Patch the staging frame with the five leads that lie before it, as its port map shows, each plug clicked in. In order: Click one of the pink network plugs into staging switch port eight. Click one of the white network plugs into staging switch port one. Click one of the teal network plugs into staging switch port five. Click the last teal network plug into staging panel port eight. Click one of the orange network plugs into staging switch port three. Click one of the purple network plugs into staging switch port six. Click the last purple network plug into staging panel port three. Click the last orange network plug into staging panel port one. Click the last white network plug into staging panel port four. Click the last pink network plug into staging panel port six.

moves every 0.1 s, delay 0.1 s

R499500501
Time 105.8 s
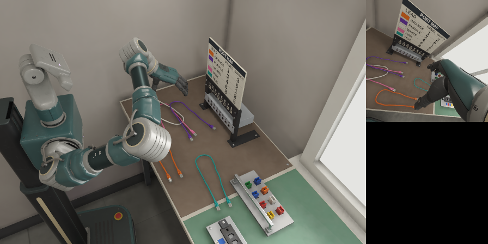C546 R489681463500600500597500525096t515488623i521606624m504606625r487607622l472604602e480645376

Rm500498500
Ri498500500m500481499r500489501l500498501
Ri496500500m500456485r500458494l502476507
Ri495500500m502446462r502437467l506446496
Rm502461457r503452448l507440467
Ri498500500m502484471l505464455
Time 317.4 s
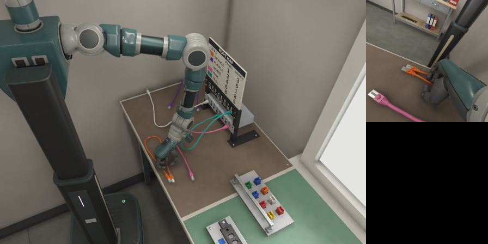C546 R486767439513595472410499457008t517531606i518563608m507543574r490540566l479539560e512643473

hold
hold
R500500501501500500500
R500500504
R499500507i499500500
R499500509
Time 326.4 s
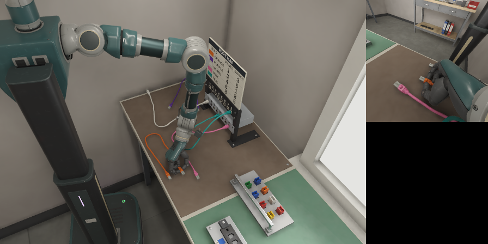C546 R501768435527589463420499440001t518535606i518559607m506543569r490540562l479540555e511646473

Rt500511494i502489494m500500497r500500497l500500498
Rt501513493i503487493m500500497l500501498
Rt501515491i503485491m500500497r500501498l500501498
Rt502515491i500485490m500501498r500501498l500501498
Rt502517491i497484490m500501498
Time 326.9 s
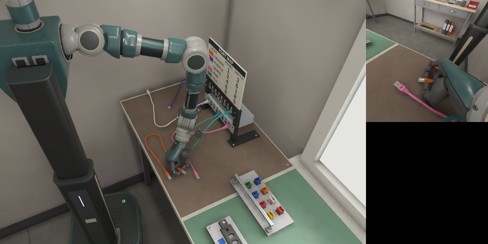C546 R501768435527589464420499440001t518535605i523558608m506544564r490540558l479541552e511647473

Rt502515493i501484491m500501499r500501499l500501499
Rt503517491i503483490m500501499
Rt503519489i504481488r499502499
R499500501t503521487i504480486
R499498501
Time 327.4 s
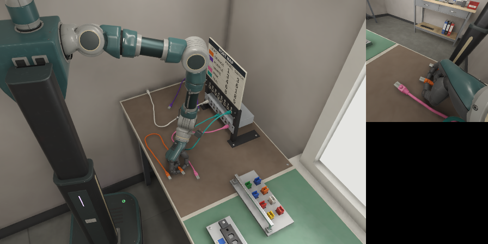C546 R501767435527589463420499440002t517535606i519558608m506545562r490542556l478542551e511646473

R499493501t503520488
R499486500t503516491i503484489r500501499
R500479501499499500500t503511495i502488493m500500499l500501499
R500470505496496500500t503509496i502490494
R499464511494493499500
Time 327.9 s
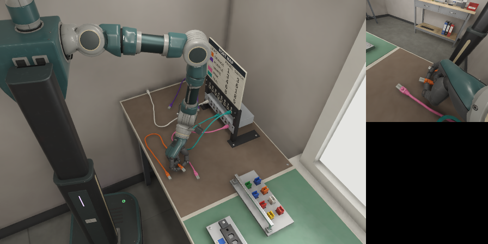C546 R501761435527589463421499439002t517535606i521558608m506545562r490543555l478542550e512642476

R496462519494490497500m500500501l500499500
R492463525495487495500i500490494
R490465530497484493500t502512494i501488493l501499501
R488468532499483492500t502514492i502486491r500500501
R488470533500483492500t502516491i501484489
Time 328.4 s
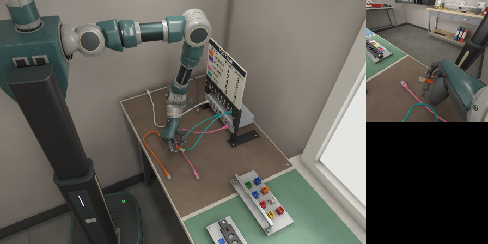C546 R499742447543583465437499422001t518535606i522558608m506545563r490543555l478542550e511627484

R488472533500483492500t503518489i502482487
R492475535500482493500t503521487i504481486
R496480539499482495500
R502488542496483498500
R507496543494484500500i504480486
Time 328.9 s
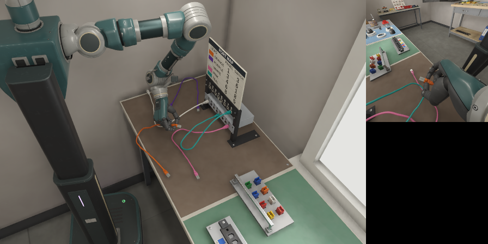C546 R496729467561577481465505407002t518535606i519558608m506545563r490543556l478542551e511623486

R513502543493483501500
R515505540494483501500
R516508533496482502500
R517510526498482504500
R518511519499481506500t503520487
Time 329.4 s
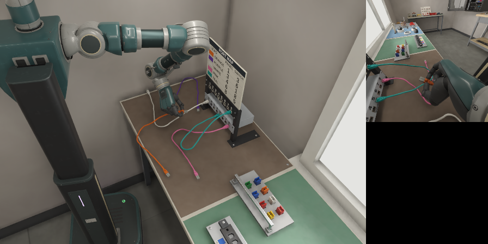C546 R504731488563578493494495400002t517535606i518558609m506545563r490543556l478542551e511637482

R518512514500482507500t503516490i504484489m500500499r500500499
R519512512501482508500t502512493i503488492l500501499
R519512512500482508500t501510495i502490494
R519512512499482507500t502512493i501488492
R518512512499482507500t502514493i500486491m500500501l500500501
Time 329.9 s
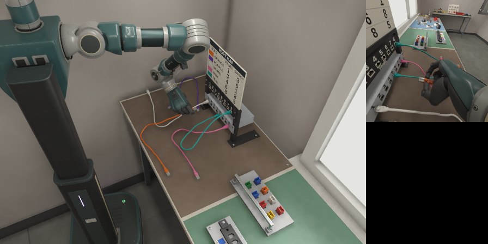C546 R513738497551585510527495404002t517535606i520558608m506545562r490543555l478542550e511635483

R518511512499482508500t503516491i503484489
R518511512498483507500t503519489i504482488
R519512512498483507500t503521487i505481486
R519514512498485506500t502518489i504483488
R520515512498490504500t502516491i503484490l501500500
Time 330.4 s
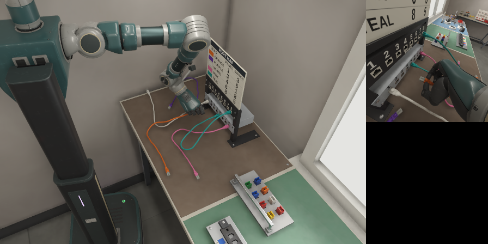C546 R523745504535592520555497417002t518535606i518558608m506545563r490543555l478542551e512633483

R518515510499495502500t502519489i504482488
R513511508t502516491i503484490
R507506504t502512494i502488493m500500499l500500499
R504503502t502509495i502490494
R502502501
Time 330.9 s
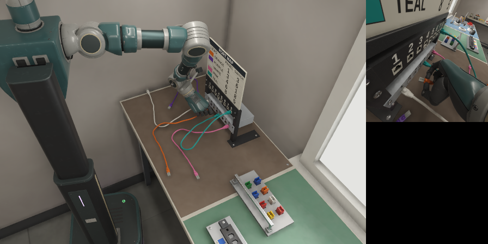C546 R530751509531593521561498421001t518535606i522558609m506545562r490543555l478542550e511638481

hold
hold
hold
hold
hold
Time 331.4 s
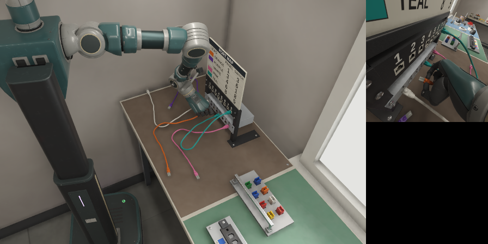C546 R530751509531593521561498421002t518534606i520558608m506545562r490543555l478542550e511638481

hold
hold
hold
hold
hold
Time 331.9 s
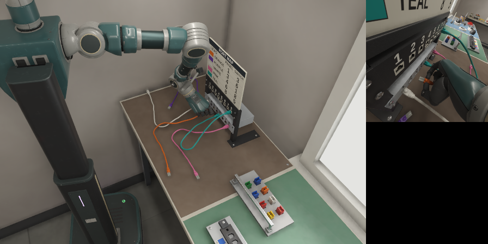C546 R530751509531593521561498421002t518534606i520558608m506545562r490543555l478542550e511638481

hold
hold
hold
hold
hold
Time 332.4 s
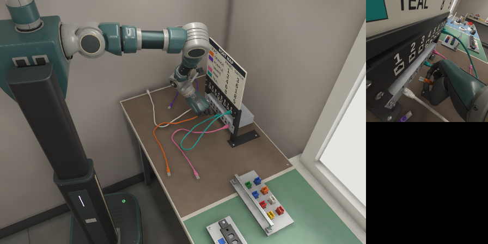C546 R530751509531593521561498421002t518534606i520558608m506545562r490543555l478542550e511638481

hold
hold
hold
hold
hold
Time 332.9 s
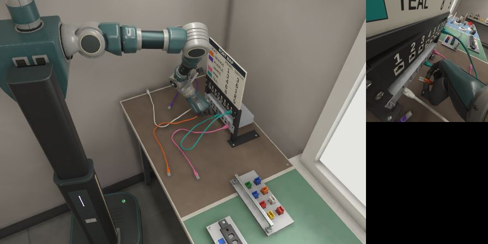C546 R530751509531593521561498421002t518534606i520558608m506545562r490543555l478542550e511638481

hold
hold
hold
hold
hold
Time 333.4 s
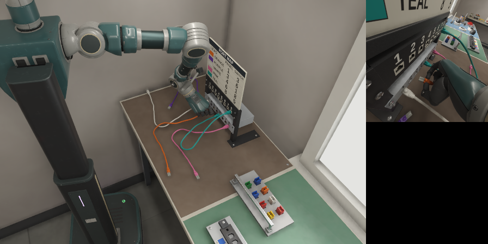C546 R530751509531593521561498421002t518534606i520558608m506545562r490543555l478542550e511638481

hold
hold
hold
hold
hold
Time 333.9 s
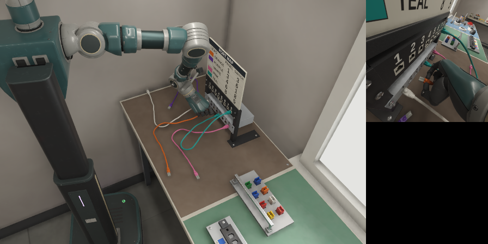C546 R530751509531593521561498421002t518534606i520558608m506545562r490543555l478542550e511638481

hold
hold
hold
R500499499
R501499500501501499500
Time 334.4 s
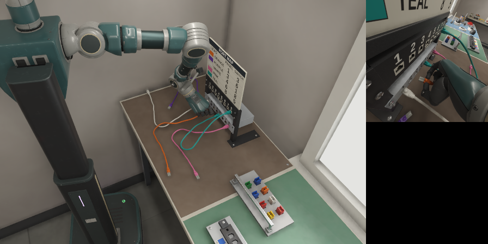C546 R530751509531593521561498421002t518534606i520558608m506545562r490543555l478542550e511638481

R502498500501502497500
R502498501501503497500
R503498501501503497500
R503498501501503497500
R502498500501502497500
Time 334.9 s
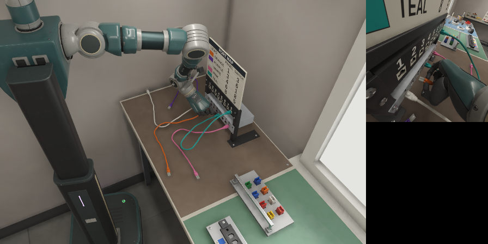C546 R532751509536591521558496418002t518534606i520558608m506545562r490543555l478542550e511639481

R502498500501502497500
R502498500501502498500
R502498501
R502499500500501499500
R501500499
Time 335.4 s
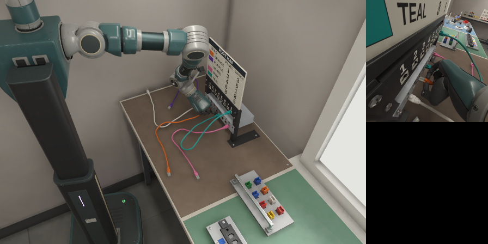C546 R534750510539589521555496416002t518534606i520558608m506545562r490543555l478542550e511640481

R500501498
R500501498
R501501497
R500500499499502501500
R499499500499504502500
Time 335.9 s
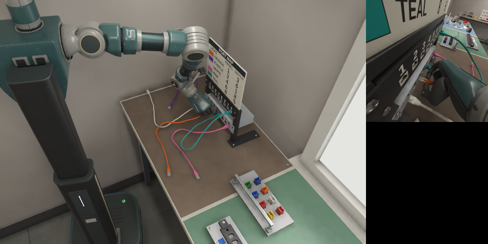C546 R535751509540589521554495416002t518534606i520558608m506545562r490543555l478542550e511641481

R499499501499505502500
R499499501500505500500
R499498502501506498500
R499498502502506497500
R500498502502503497500
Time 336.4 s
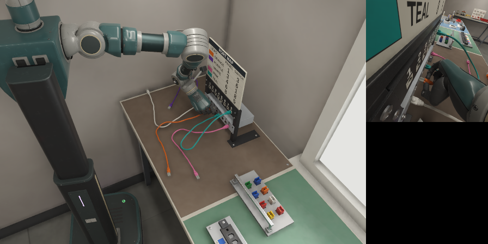C546 R535750510542589517546495411002t518534606i520558608m506545562r490543555l478542550e511643481

R501498501
R502498501501500498500
R503498502501500497500
R503499502501500497500
R503500502501500497500
